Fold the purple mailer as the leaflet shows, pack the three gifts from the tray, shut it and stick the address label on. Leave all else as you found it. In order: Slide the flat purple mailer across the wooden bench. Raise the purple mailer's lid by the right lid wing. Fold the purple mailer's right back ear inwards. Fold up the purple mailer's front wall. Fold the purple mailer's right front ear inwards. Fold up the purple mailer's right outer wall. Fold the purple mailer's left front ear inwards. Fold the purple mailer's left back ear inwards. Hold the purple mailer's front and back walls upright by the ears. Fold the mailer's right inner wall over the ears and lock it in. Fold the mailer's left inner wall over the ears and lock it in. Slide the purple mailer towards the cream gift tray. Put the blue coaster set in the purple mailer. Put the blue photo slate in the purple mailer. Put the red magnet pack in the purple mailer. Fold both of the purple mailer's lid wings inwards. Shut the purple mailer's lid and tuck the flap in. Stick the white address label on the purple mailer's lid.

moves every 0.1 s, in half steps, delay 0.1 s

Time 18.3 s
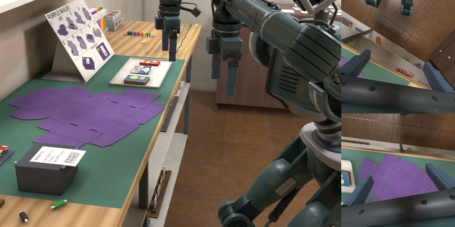C524 R503601591501600500520500402110e553536646 L536593504500600501520501402110e567552437

hold
B500499495
B501497482
B502493465
B502490449
B502488438
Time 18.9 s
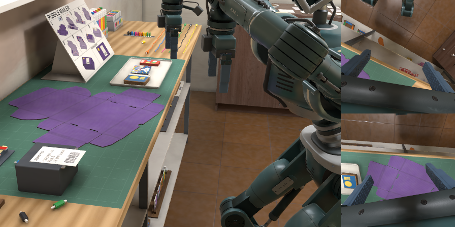C524 R505601597500600500515500401110e557536650 L534593509500600501515501401110e561552440

B503487432
B503487432
B503488438
B502491450
B501494464
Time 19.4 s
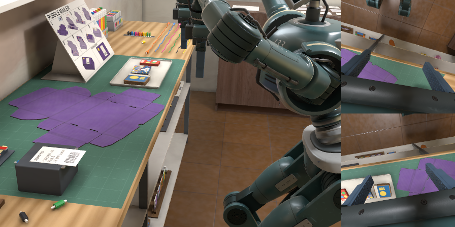C524 R517601628501600500492500400110e580536667 L525593535500600501491501400110e535552462

B500497481
hold
hold
hold
hold
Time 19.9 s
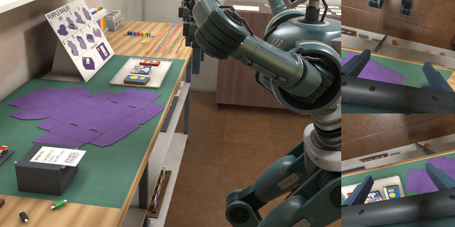C524 R522601635501600500485500401110e588536670 L523593542500600501484501401110e528552469

hold
R500502500 L500502500
R500508500e500508500 L500508500e500508500
R500516500e500516500 L500516500e500516500
R500514500e500516500 L500514500e500516500
L500506500
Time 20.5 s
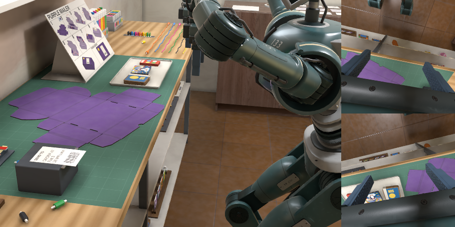C524 R522603636501600500485500401110e588537670 L524595542500600501484501401110e528554468

R500500500
L500500500
hold
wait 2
L496500501501500502500
L489502506503502503500
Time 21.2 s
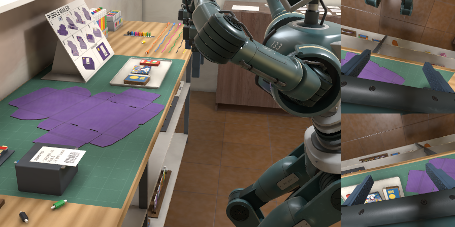C524 R522603636501600500485500401110e588538670 L523595542500600501484501401110e528555469

L483502511506502506500
L476502515510504509500
L468502518511504513500
L459502523514506516500e501504496
L450500527516508520500e502504493
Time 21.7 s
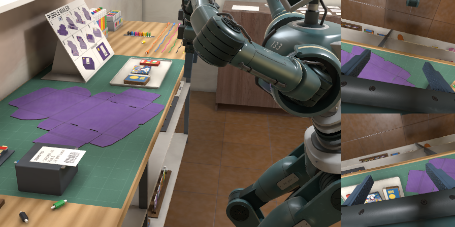C524 R522603636501600500485500401110e588538670 L517596546492599508481507402110e528556468

L443498529518510525500e500508494
L436494529519510529500e497512492
L429490532520512531500e497512492
L423484534519516536500e497514492
L418478532519518540500e498516490
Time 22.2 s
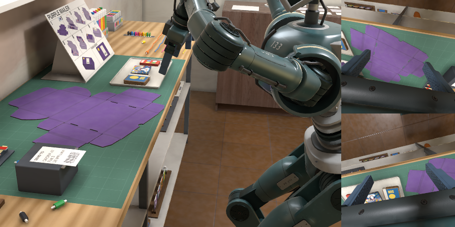C524 R522603636500600500485500401110e588538670 L503595553473593524471516406110e527558467

L415470531519520546500e498516490
L415464529516520551500e498518488
L417456528513522555500e498518488
L418450525509526561500e498520488
L423442522507528566500e500520487
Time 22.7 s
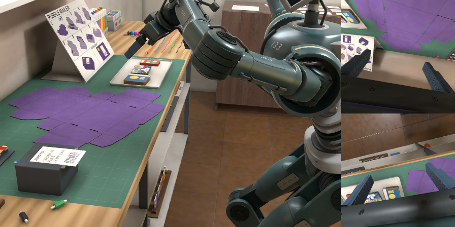C524 R522603636501600500485500401110e588538670 L479585562441566547445510417110e526562465

L430438519502528570500
L442434517496528572500
L455436516491530576500
L467438514486532579500
L481446513481530581500
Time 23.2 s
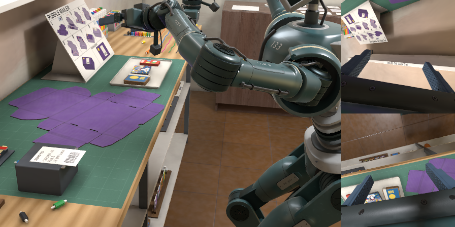C524 R522603636501600500485500401110e588538670 L463568567427523564432466435110e526568462

L497456514475530584500e503520486
L512470517469532586500
L523486517461532586500
L528500518454530591500
L531514521447528600500
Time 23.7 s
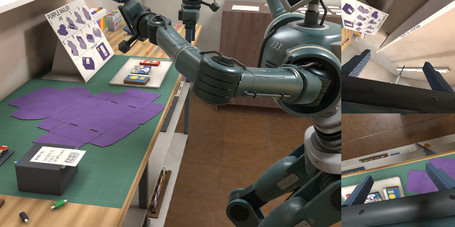C524 R522603636501600500485500401110e588538670 L464560571443492582469410469110e527574458

L530528523439526609500
L525536521435522615500
L518542519435520615500
L510546516438520612500
L502552512439520609500
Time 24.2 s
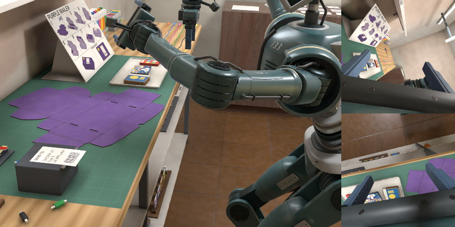C524 R522603636501600500485500401110e588538670 L471568576469499595562424519110e526577459

L498558505441522607500e492496513
L491564499439526603500e491494516
L486568490439528601500e492496513
L479570484440530594500
L475572477441532589500
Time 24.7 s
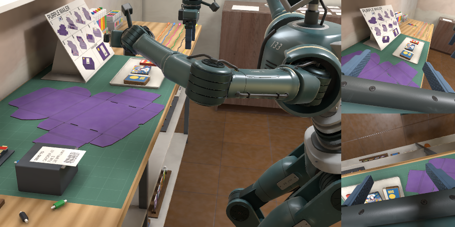C524 R522603636501600500485500401110e588538670 L468584576478527594597520517110e523577463

L469570468439532584500
L466568464439532577500
L462562459439534571500
L460558453440536564500
L460552448440536558500e495500510
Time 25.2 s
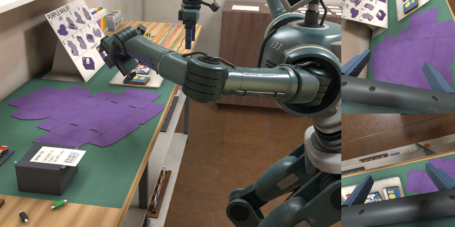C524 R522603636501600500485500401110e588538670 L459602567473558577557574464110e521576466

L459546447441534553500e493504511
L461540446444532546500e493502511
L461534444446530539500e495500510
L463528445448528534500e495500510
L466522446450526531500e495498510
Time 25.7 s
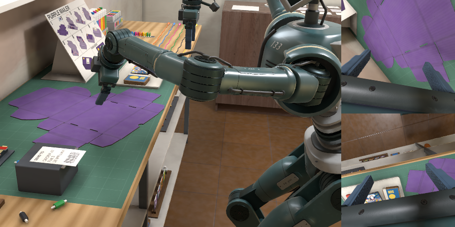C524 R522603636501600500485500401110e588538670 L450613554463576554512561422110e520577469

L469518450454524525500e498496507
L472512453458522519500e496502508
L475510456461520516500e496500508
L479508461467516514500e498500505
L481504466470514511500e496500508
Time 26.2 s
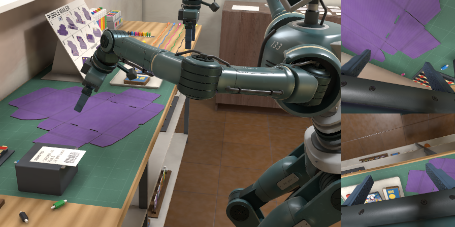C524 R522603636501600500485500401110e588538670 L441618540453584527481521404110e519577471

L485502471476512509500
L487502477481508507500
L491500482487506505500
L496500489490504502500
hold
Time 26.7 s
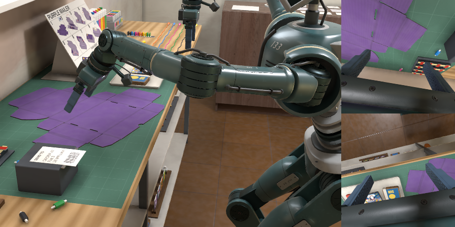C524 R522603636501600500485500401110e588538670 L438618534449585516472501404110e518576472

hold
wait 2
R499498504500504500500
R500496513499510503500
R501494525499518504500
R501492533500526506500
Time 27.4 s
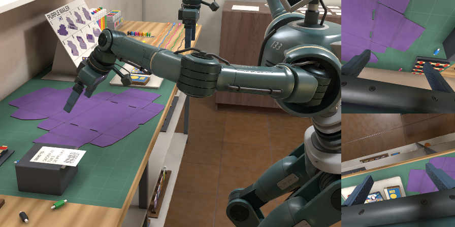C524 R522603637500600500482500402110e589538670 L438618534450585515472500404110e518576472

R502490542498532507500
R506490551497540510500
R508490559497546510500
R510490564495552510500
R512494568491558510500
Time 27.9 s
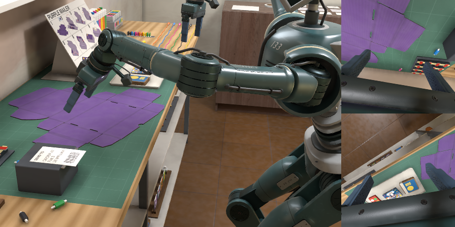C524 R523600648492600499452496413110e598541675 L438618534450585515472500404110e518576472

R515498571489564510500
R518504572487566511500
R519510570483570511500
R519520565479572507500
R517528560477572506500e544560527
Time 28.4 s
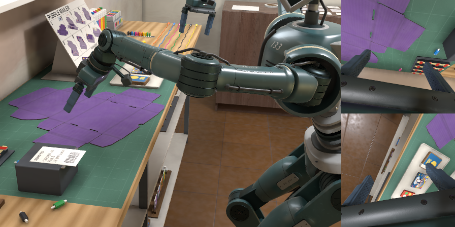C524 R527601667481598495413481455110e611551682 L438618534450585515472500404110e518576472

R515536552472572506500e537570527
R508544540469572503500e528576526
R501550527468572499500e517578524
R491556512465568498500e504582522
R480558499464566496500e492584520
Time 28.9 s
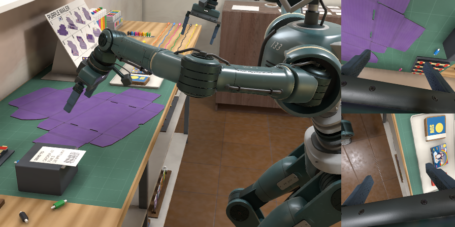C524 R530610679471595485406475523110e620569689 L438618534450585515472500404110e518576472

R469558484463562492500e476580517
R459556468464556490500e464576513
R451552454466552489500e453574511
R445546441469550486500e442564504 Le502500499
R439534431473546484500e428548501
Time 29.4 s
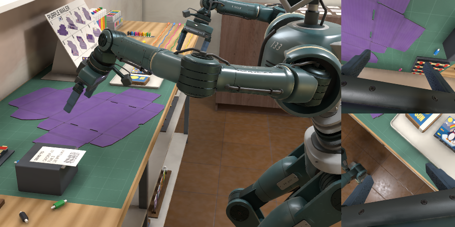C524 R521625673466590472432497573110e613590693 L438618534450585515472500404110e518576472

R430524419477544483500e420538497
R431518414481538483500e416526492
R438510418488536485500e417512488
R441504419493534488500e420500484
R442500423498532490500e419488481
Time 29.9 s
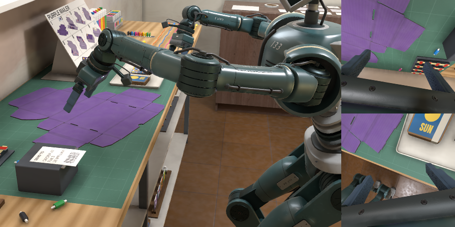C524 R504631653468589468464520591110e592599691 L438618534450585515472500404110e518576472

R447496430504530492500e422480477
R452492439507528495500e430472476
R456488444509528497500e433462473
R461486450511528500500e439458471
R464482458512528504500e447454470 Le499502498
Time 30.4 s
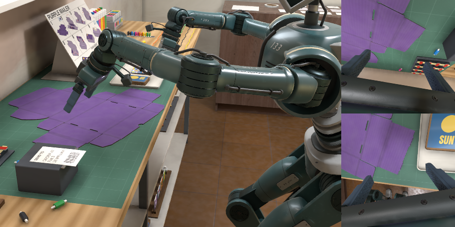C524 R491630635467592480491518598110e572593685 L438618534450585515472500404110e518576472

R469480467513526506500e456454471
R472480474513524508500e462452471
R474478480512522509500e468450471
R476478485512520509500e473458473
R479478489510518509500e479462476
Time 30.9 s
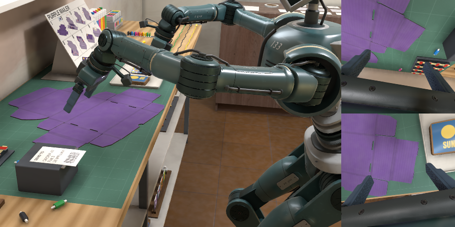C524 R483625627459591499514507599110e561580677 L438618534450585515472500404110e518577472

R483482493510514509500e484468480
R488484496508512510500e489472483
R489486498505510509500e493476486
R492490496504508505500e494482489
R496494499
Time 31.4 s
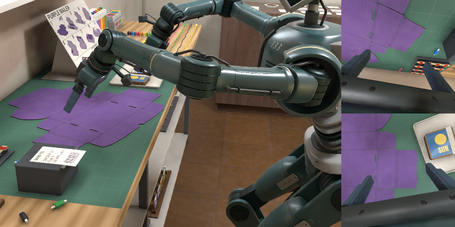C524 R479621625453588512526501597110e557572672 L438618534450585515472500404110e518577472

hold
hold
hold
B503500500
B514500500
B528500500
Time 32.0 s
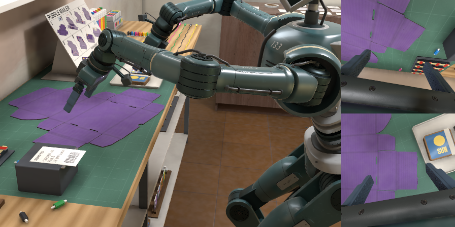C524 R478619625452587514528500596110e556571671 L438618534449585515472500404110e518577472

R496504499500500500500 L494504500500500500500 B537500501
R496502501 B535500501
B522500500
L504496501
hold
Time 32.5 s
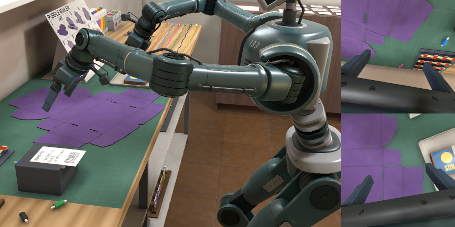C524 R462620627452587514528500596110e541571674 L422619536450585515472500404110e503577474

hold
hold
hold
hold
R489536523500500500460 L479524512500500500460
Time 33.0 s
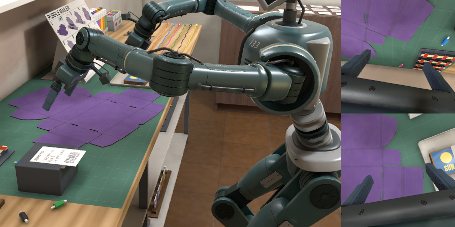C524 R463619627452587514528500596110e541571674 L423618536449585515472500404110e504577474

R480572544500500500460 L458550524500500500460
R475598549500500500460 L448566532500500500460
R480592539501498502460 L449562529501500502460
R490558520501498502460 L448560527501500502460
R499520509500500500460 L452556526498500501460
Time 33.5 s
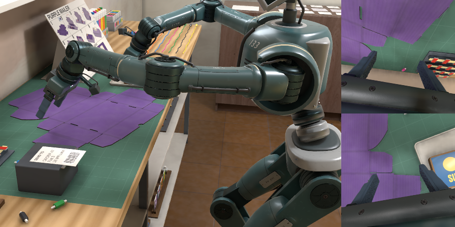C524 R458636636452587514528500596080e542580676 L413630541449585515472500404081e499583485

R501500502500500500460 L471536519498500501460
R500498500500500500460 L489512506501500502460
R499498498500500500460 L497500499501500502460
R499498498500500500460 L500500500500500500460
R500500500500500500464 L501502502500500500464
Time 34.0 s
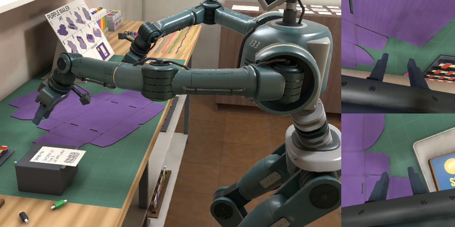C524 R458639637452586514528500596035e542581677 L407637545449585515472500404036e497588494

hold
hold
hold
R500504500 L500502500
R496520501 L494520502
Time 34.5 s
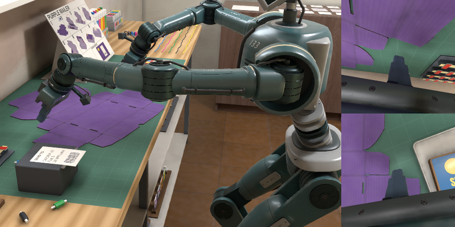C524 R458639637452586514528500596000e542581677 L407638545449585515472500404000e497588495

R490540502 L488538502
R488548502e488512491 L489546504
R490542502500502500500 L492542503
R496532499 L496532501
R502524499 L503522497
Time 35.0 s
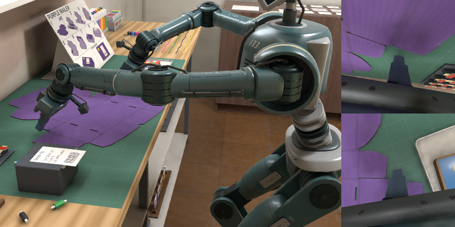C524 R456647637452586514528500596000e540584675 L405646546449585515472500404000e496593498

R511512496500498500500 L526510489500496500500
R523506492500496500500 L548504479500492500500
R528506490499492498500 L563504473500490500500
R531506491499490498500 L565504474500490500500
R530506494501488497500 L566504476499488498500
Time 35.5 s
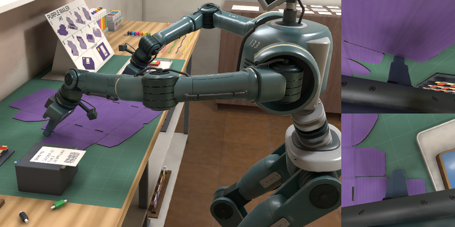C524 R458650636451586513527501596000e541585677 L411649543448584513476500403000e498592488

R530506494501488497500 L564504477499488498500
R530506494499488498500 L566504476499488498500
R529506492499488498500 L566504476501488497500
R529506492501486497500 L565504479501488497500
R529506492501486497500 L565504479499488498500
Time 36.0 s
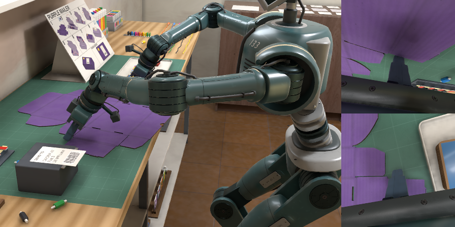C524 R464650634449586508516501599000e546585680 L427649537446584508486500401000e503588473

R531506491499488498500 L565502481499488498500
R530506489499488498500 L567502480499490496500
R529506487499488498500 L567502480499490496500
R529506487501488497500 L565502479499488498500e518494472
R530506489501488497500 L565502481499488498500e518492472
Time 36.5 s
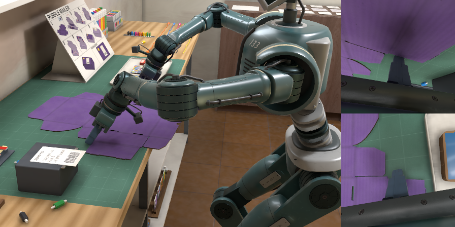C524 R471650632448586502504500600000e550585684 L446649531446584502496500400000e508587464

R528506490499488496500 L560502483499490498500e515494477
R519506493499492498500 L539502490499492498500
hold
hold
hold
